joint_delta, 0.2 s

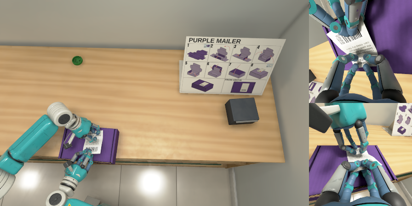R joints 64 0 -80 77 -7 -87 -138, 525 82 923, 92 0 -39, -23 -80 -55, 0, tips 0 -6 123, 6 0 123, 0 6 123, -6 0 123. L joints 69 13 -31 37 64 -88 -24, 600 92 911, -5 -37 -93, -67 70 -24, 20, tips 0 18 125, 16 0 123, 0 -16 123, -18 0 124. Torso joints 481. Base. Camera 503 -214 1845, 32 10 -94, 31 -95 1

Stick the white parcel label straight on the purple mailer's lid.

R504472506462500486506500t500517488i476500482m500476482r526500480 L508495499467503500462505t500505502i500500500m500500500r478500505 B500500500
